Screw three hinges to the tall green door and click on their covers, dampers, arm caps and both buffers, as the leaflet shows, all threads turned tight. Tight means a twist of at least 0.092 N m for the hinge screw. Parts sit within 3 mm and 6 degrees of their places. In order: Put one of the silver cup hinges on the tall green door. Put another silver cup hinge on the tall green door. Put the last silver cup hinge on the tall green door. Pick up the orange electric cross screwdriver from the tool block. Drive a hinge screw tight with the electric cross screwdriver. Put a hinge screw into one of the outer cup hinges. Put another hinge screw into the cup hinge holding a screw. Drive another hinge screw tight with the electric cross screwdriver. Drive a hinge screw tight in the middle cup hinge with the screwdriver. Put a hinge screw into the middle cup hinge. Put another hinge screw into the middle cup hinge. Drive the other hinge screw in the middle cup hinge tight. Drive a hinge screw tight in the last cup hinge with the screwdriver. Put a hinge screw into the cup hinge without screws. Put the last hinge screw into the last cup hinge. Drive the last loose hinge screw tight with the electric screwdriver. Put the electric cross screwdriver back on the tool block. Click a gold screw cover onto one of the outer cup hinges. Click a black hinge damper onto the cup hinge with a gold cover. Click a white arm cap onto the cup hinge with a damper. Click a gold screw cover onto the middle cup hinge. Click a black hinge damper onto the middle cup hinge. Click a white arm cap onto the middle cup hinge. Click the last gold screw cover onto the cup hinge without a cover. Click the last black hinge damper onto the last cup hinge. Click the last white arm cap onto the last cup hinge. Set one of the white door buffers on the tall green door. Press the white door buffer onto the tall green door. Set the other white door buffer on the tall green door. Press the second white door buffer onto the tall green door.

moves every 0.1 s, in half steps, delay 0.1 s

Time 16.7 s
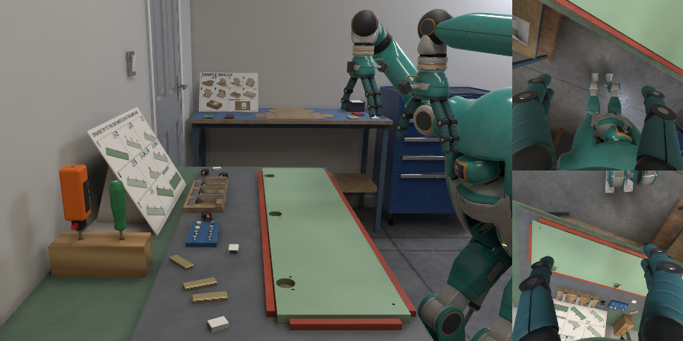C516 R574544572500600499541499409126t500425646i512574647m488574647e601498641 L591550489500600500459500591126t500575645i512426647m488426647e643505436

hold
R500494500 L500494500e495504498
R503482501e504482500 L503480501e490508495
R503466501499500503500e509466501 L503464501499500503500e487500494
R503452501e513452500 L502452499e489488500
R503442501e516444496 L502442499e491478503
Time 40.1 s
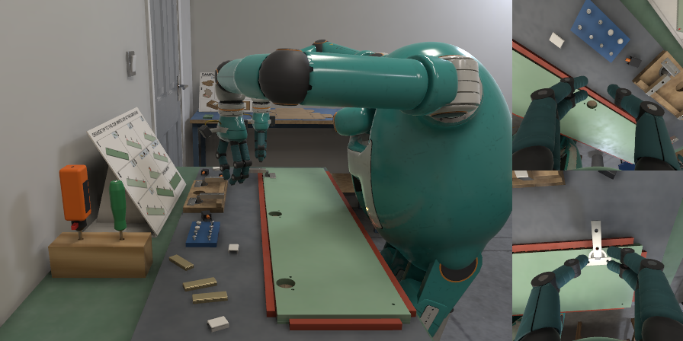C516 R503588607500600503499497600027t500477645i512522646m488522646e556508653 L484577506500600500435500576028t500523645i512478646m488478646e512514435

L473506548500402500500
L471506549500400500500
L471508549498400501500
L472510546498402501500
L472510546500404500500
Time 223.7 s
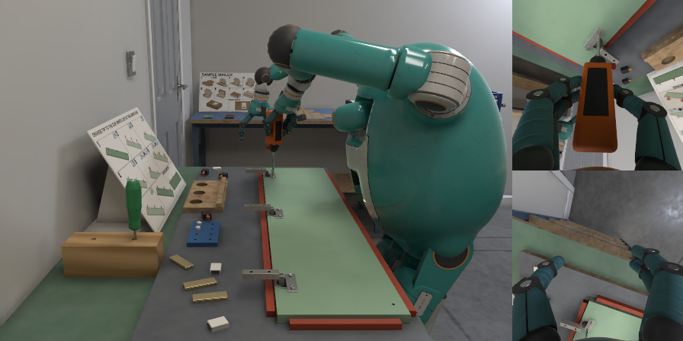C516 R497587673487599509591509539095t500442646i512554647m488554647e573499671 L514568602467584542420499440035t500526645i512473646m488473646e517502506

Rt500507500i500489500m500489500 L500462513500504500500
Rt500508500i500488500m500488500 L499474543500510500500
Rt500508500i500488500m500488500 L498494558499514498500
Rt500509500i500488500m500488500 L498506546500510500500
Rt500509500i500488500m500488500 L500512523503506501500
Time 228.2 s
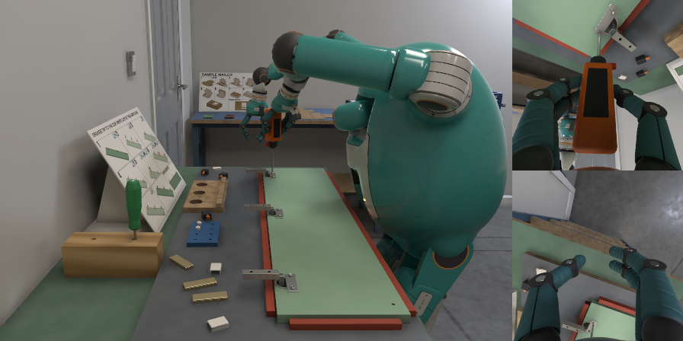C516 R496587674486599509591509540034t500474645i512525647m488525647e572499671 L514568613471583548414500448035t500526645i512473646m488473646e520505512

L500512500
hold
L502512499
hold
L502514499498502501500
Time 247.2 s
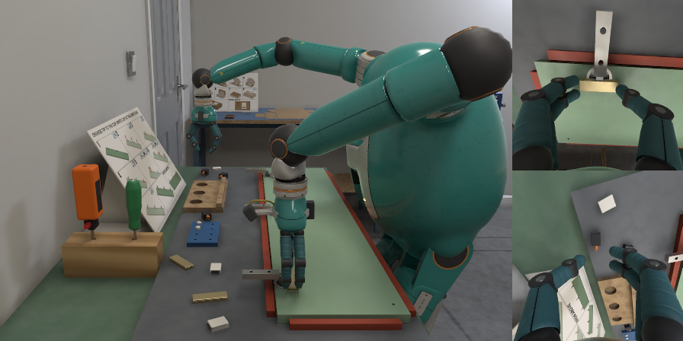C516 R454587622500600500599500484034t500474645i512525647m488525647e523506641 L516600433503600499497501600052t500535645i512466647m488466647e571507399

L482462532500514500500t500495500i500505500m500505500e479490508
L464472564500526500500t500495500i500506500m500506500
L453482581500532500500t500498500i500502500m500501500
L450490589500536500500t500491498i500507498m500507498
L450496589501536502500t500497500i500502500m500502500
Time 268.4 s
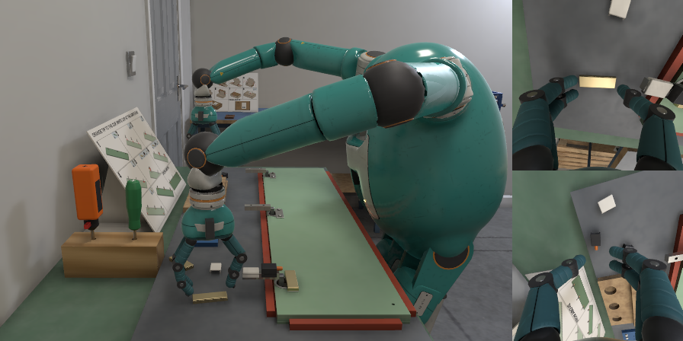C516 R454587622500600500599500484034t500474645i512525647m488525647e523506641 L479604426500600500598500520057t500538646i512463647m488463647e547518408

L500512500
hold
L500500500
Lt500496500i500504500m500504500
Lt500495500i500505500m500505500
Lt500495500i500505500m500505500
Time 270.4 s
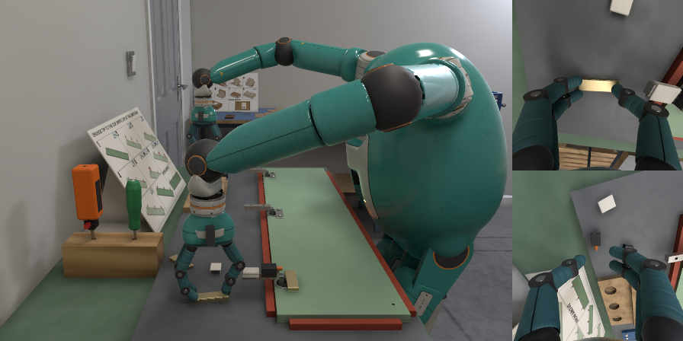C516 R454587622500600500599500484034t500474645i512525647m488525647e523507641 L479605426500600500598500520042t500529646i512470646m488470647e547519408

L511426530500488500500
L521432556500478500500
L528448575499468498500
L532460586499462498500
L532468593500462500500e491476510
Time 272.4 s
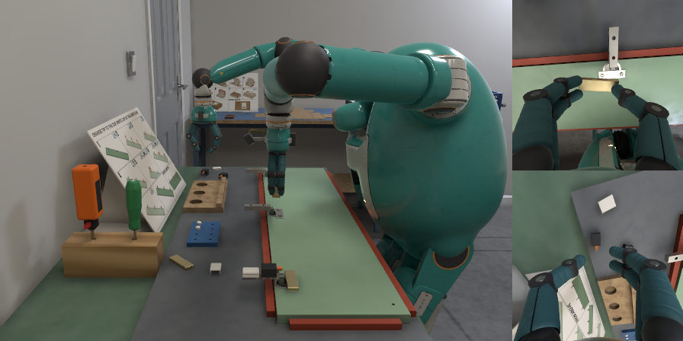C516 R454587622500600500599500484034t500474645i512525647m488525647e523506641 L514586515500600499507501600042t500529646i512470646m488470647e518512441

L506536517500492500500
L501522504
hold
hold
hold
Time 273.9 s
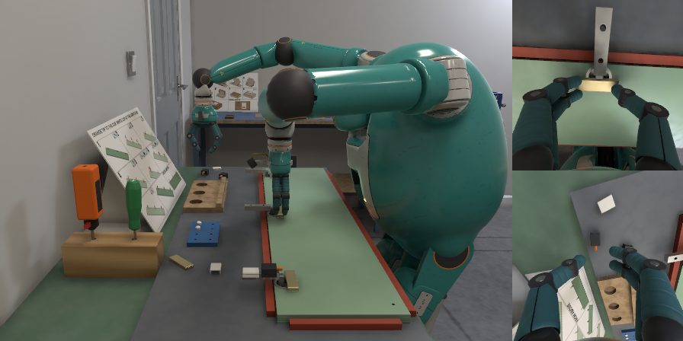C516 R455587622500600500599500484034t500474645i512525647m488525647e523506641 L515601520502600500497500600042t500529645i512470646m488470647e515523448

L499508496
L499502496500500500500
L499498496
L499494498
hold
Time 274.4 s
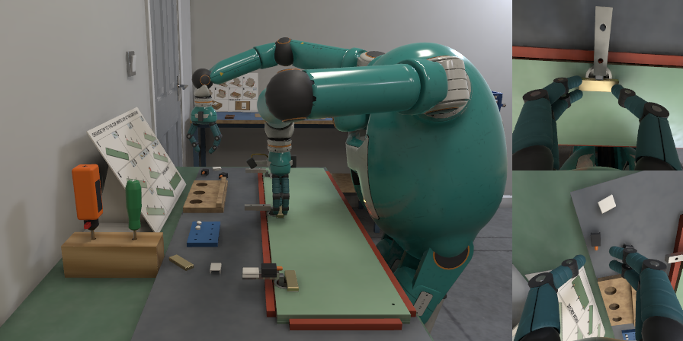C516 R454587622500600500599500484034t500474645i512525647m488525647e523507641 L515601520502600500497500600042t500529645i512470646m488470647e515523447

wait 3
Lt500478492m500519495
Lt500484495i500510498m500513497
Lt500497499i500502500m500503499
L499494498t500505500i500496501m500496500
Lt500507500i500495501m500494500
hold
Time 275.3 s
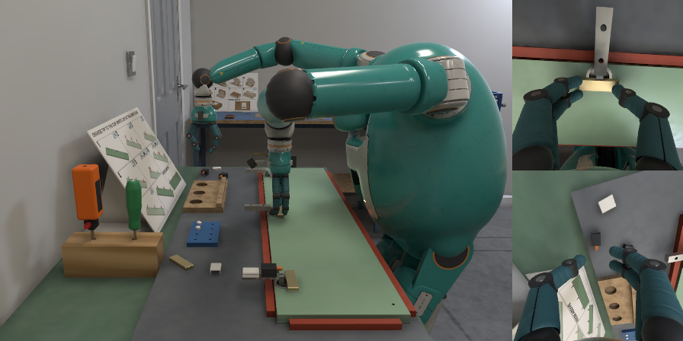C516 R454587622500600500599500484034t500474645i512525647m488525647e523506641 L515600520502600500497500600042t500530645i512470646m488471647e515522447

L500500500t500504500i500497500m500497500
Lt500501500
hold
hold
R499502503 L500482500e500480500
R498508507 L499462496500502500500
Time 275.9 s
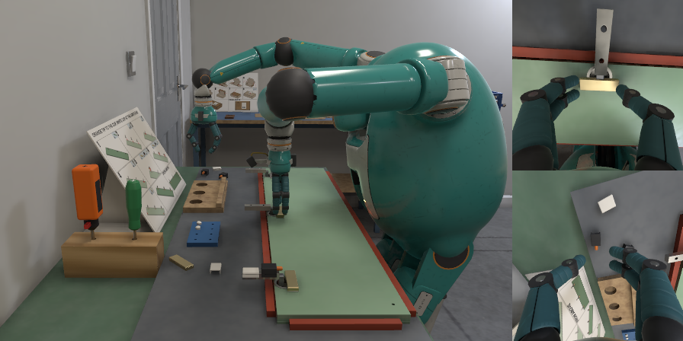C516 R454587622500600500599500484034t500474645i512525647m488525647e523506641 L515600520502600500497500600053t500536645i512465647m488465647e515522447

R496532508 L490450478500514500500
R498554507 L480452456500528500500t500496500i500505500m500504500
R500552504 L466464431500544500500t500488500i500512500m500512500
R498538501 L458480415500556500500t500488500i500512500m500512500
R500520500 L455490408500560500500t500488500i500513500m500512500
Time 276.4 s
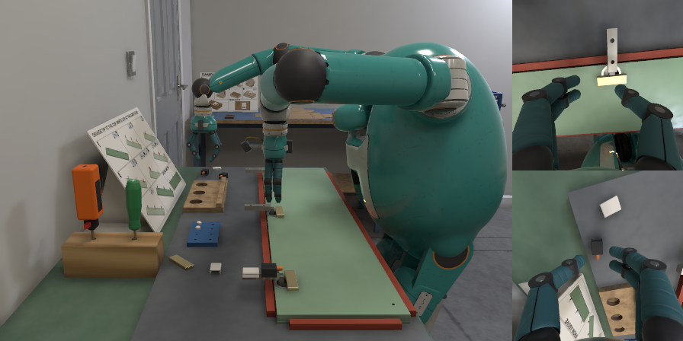C516 R454596624500600499599500484034t500474645i512525647m488525647e522512640 L510589511501600500518500598046t500532646i512469647m488469647e520513438

R500506500 L457494405500560500500t500496499i500504499m500503499
L455496406500562500500t500486496i500511497m500511497
L455498408500562500500t500498499i500503499m500502499
L455500406501562502500t500487496i500511497m500510497e541490460
L455500406501562502500t500503502i500499501m500500501
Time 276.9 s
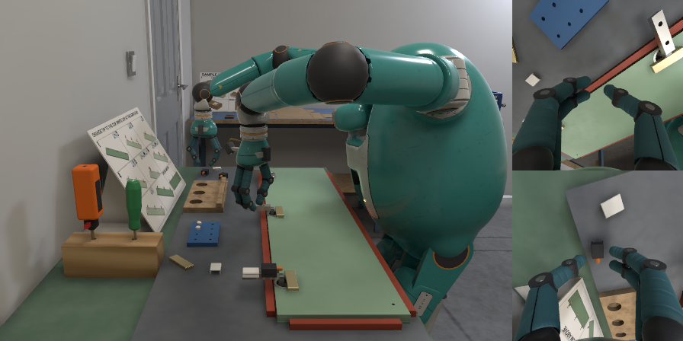C516 R454599624500600500599500484034t500474645i512525647m488525647e522513640 L497587486501600500568499573016t500516643i512483645m488483645e532511422

L455500408501562502500t500494498i500504499m500504499
L456502410500560500500t500506503i500496502m500497502
L457500411500558500500t500504502
L461500418501554502500
L470500436499544503500
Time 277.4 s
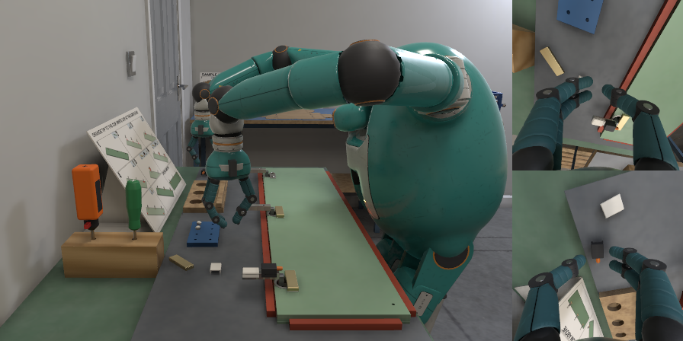C516 R454599624500600500599500484034t500474645i512525647m488525647e522513640 L485587460501600500597499525015t500516645i512484646m488484646e540511414

L480500456498530501500
L488500479500514500500
L496500495500504500500
hold
hold
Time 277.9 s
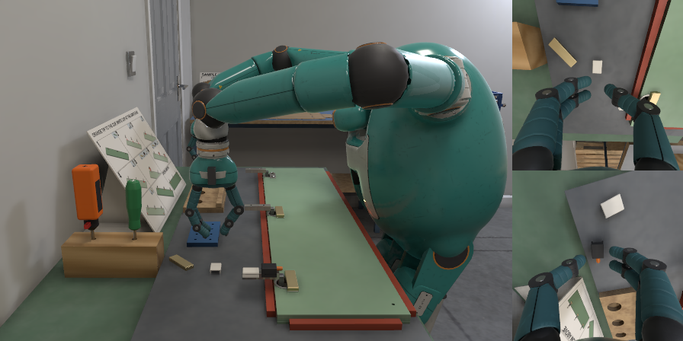C516 R454598624500600500599500484034t500474645i512525647m488525647e522513640 L480587450500600500600500502018t500518646i512483646m488483646e542512412

hold
hold
hold
R498500501
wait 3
R502524499e495506493
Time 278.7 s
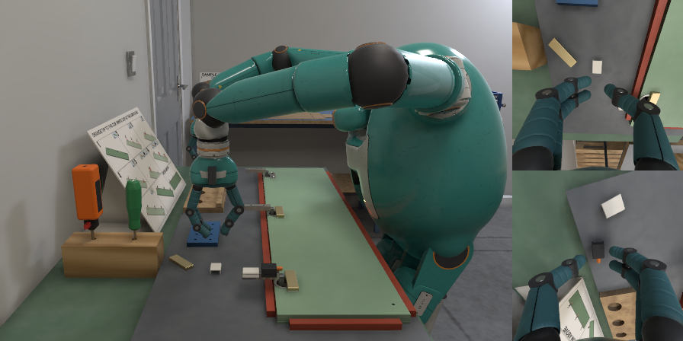C516 R453598624500600500599500484034t500474645i512525647m488525647e522513640 L480587450500600500600500502018t500518646i512483646m488483646e542512412

R502544499
R500542500
R500526500
R500512500
hold
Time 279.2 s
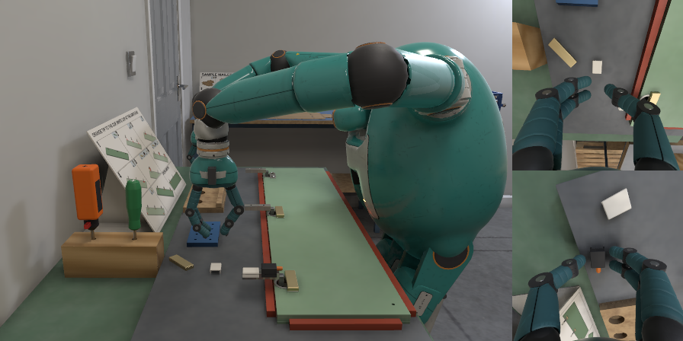C516 R454606624500600500599500484034t500474645i512525647m488525647e520517638 L480587450500600500600500502018t500518646i512483646m488483646e542512412

hold
Rt500504500i500496500m500496500
R501500502502500499500t500505500i500495500m500495500
Rt500505500i500495500m500495500
Rt500505500i500495500m500495500
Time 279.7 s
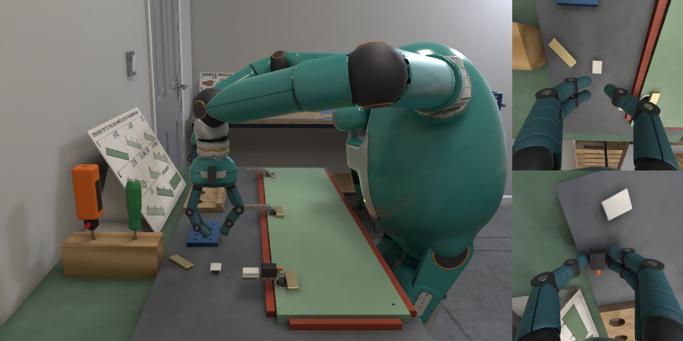C516 R454607624500600500599500484027t500477645i512521647m488521647e520517638 L480587450500600500600500502018t500518646i512483646m488483646e542512412

Rt500505500i500495500m500495500
Rt500505500i500495500m500495500
Rt500501500i500495500m500495500
Rt500506498i500495498m500495498
Rt500517493i500488495m500487495
Rt500528486i500481491m500481491
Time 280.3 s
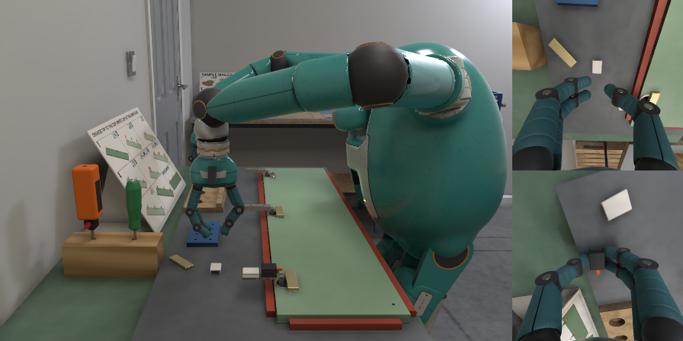C516 R454607624500600500599500484018t500481646i512516647m488516647e520517638 L480587450500600500600500502018t500518646i512483646m488483646e542512412

Rt500529484i500479490m500479490
Rt500529484i500478490m500478490
Rt500528485
hold
hold
R500478500
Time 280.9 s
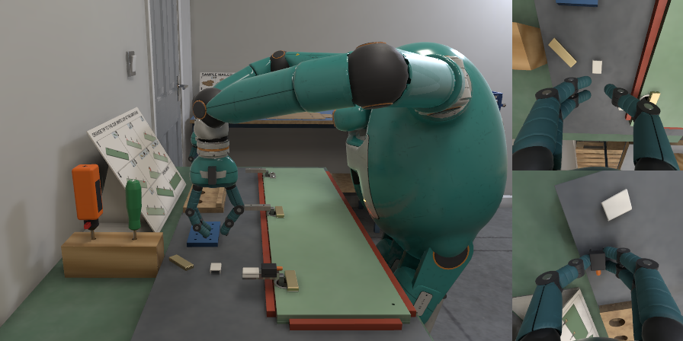C516 R454607624500600500599500484015t500484645i512516646m488516646e520517638 L480587450500600500600500502018t500518646i512483646m488483646e542512412

R502458495500498500500
R515446471500486500500
R532450443500474500500
R542460423500464500500
R549474412499456498500
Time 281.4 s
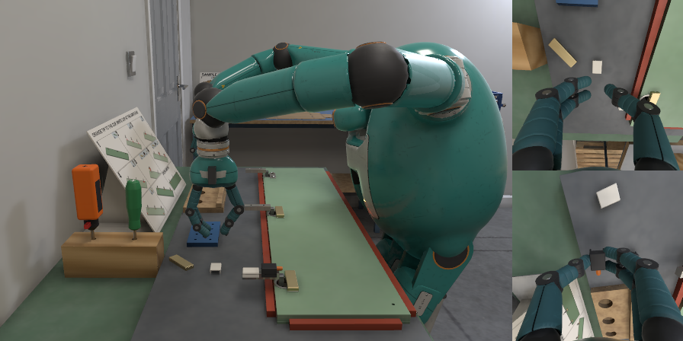C516 R457597618500600500600500494015t500484645i512516646m488516646e522509640 L480587450500600500600500502018t500518646i512483646m488483646e542512412

R553484406499454498500
R554486403498454501500
R554486403498454501500e490478478
R553488406499454498500e485480469
R553492406499454498500e482488464
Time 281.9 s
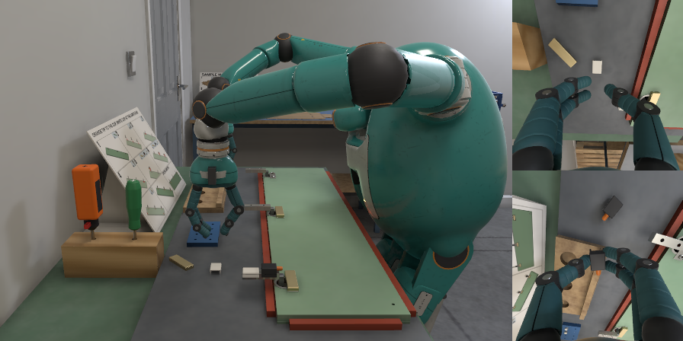C516 R471591592499600500593501537015t500484645i512516646m488516646e522502638 L480587450500600500600500502018t500518646i512483646m488483646e542512412

R552492404499454498500
R552492404499454498500
R555496405499454498500
R552494404500454500500
R552496404498454501500
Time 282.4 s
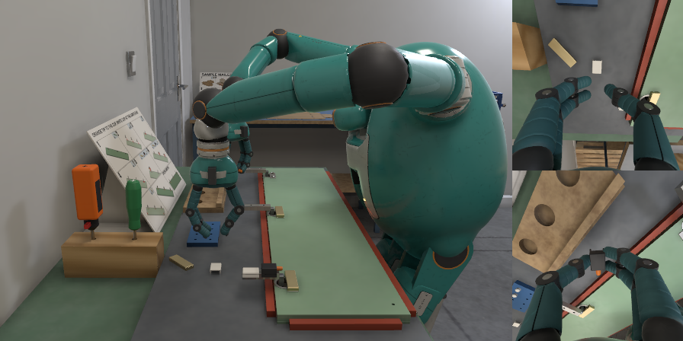C516 R485589566500600500568500573015t500484645i512516646m488516646e516500626 L480587450500600500600500502018t500518646i512483646m488483646e542512412

R555498405497454499500e479496431
R552498404499454498500
R552500404500454500500
R553500406498454501500
R552504409498456501500
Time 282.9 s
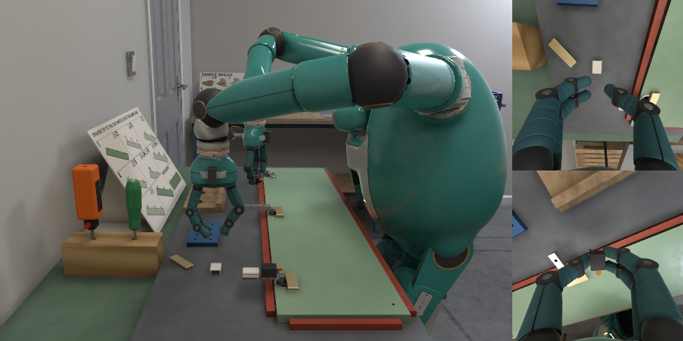C516 R499589539500600500530499595015t500484645i512516646m488516646e510500606 L480587450500600500600500502018t500518646i512483646m488483646e542512412

R546508415500460500500
R533516439499470498500
R520520467499484498500
R508514486498494501500
hold
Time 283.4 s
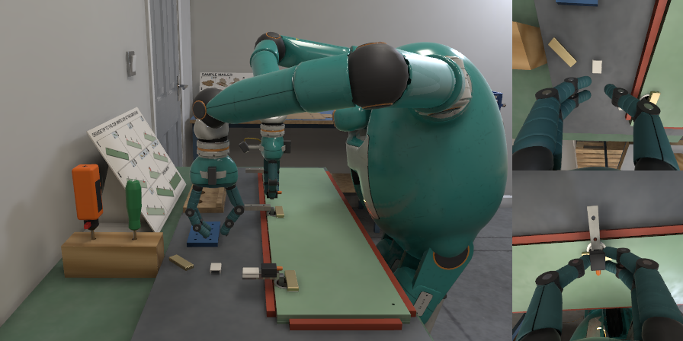C516 R510592520501600500499500600015t500484645i512516646m488516646e509504589 L480587450500600500600500502018t500518646i512483646m488483646e542512412

hold
R500500500500500500500
R498502501
R485504501503500501500
R473510501
R473516501504500500500
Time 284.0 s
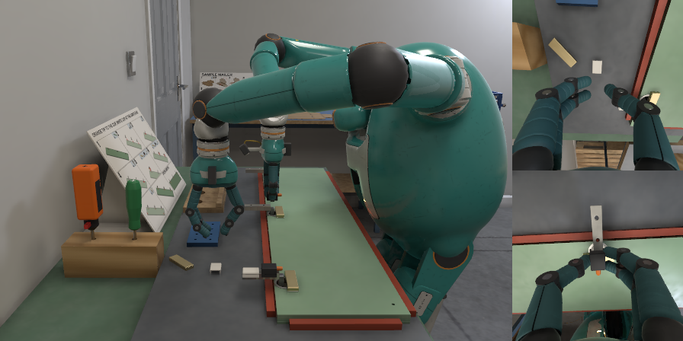C516 R509593519500600501498499600015t500484645i512516646m488516646e509505588 L480587450500600500600500502018t500518646i512483646m488483646e542512412

R477520502
R487518500503498501500
R496514500501498502500
R500512500
R500514500
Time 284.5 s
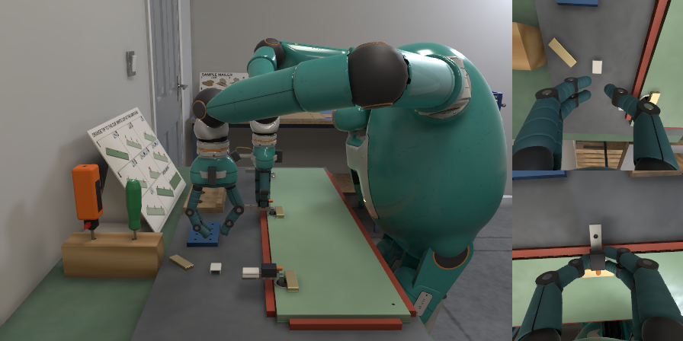C516 R504597520499600503497497600015t500484645i512516646m488516646e508508586 L480587450500600500600500502018t500518646i512483646m488483646e542512412

R500518500e500504494
R500522500
R501522502t500526487i500477490m500476490
Rt500527486m500477490
R499512503
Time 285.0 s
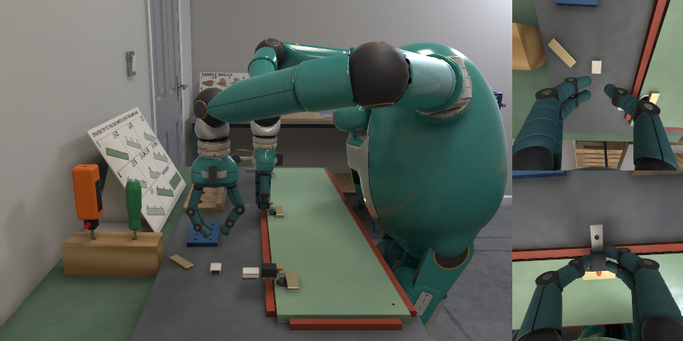C516 R504599519498600503497497600015t500484644i512516646m488516646e508508585 L480587450500600500600500502018t500518646i512483646m488483646e542512412

R499502503
R499498503
R499496503
hold
hold
